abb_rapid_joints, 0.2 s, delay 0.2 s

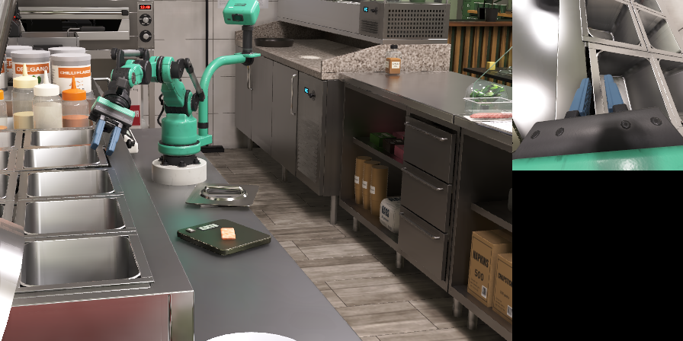R joints 68 58 85 3 36 143, 237 -565 223, 33 -74 -59, -63 -64 44, 19. Camera 1212 -1670 543, -49 84 -24, 86 51 2
MoveAbsJ [67.7,57.8,84.8,2.8,36.2,143.1], vmax, fine, tool0;
g_MoveTo 19.0;

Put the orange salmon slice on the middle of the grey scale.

MoveAbsJ [67.1,56.5,86.0,1.8,36.2,144.2], vmax, fine, tool0;
g_MoveTo 18.9;
